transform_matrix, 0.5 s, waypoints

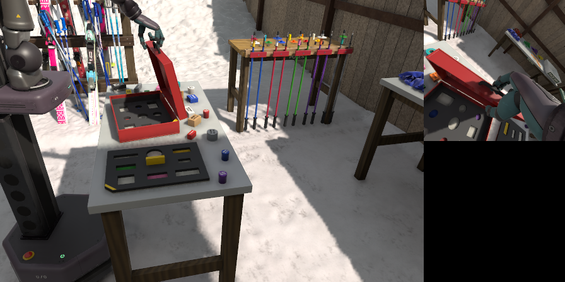R 483 223 1123, 0 0 -100, 93 37 0, 36, tips 15 21 124, 23 73 126, 7 73 126, -10 40 66, -21 39 59. Base. Camera 739 -1105 1471, 1 85 -52, 100 0 3
matrix: -0.370 0.929 -0.003 0.483 0.929 0.370 -0.001 0.223 0.001 -0.004 -1.000 1.123; gripper: 0.036; thumb: 0.015 0.021 0.124; index: 0.023 0.073 0.126; middle: 0.007 0.073 0.126; ring: -0.010 0.040 0.066; little: -0.021 0.039 0.059
base: 0.000 0.000 0.000

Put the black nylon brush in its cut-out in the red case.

matrix: -0.370 0.929 -0.003 0.499 0.929 0.370 0.000 0.230 0.001 -0.003 -1.000 1.151; gripper: 0.057; thumb: 0.015 0.011 0.124; index: 0.024 0.082 0.125; middle: 0.007 0.083 0.126
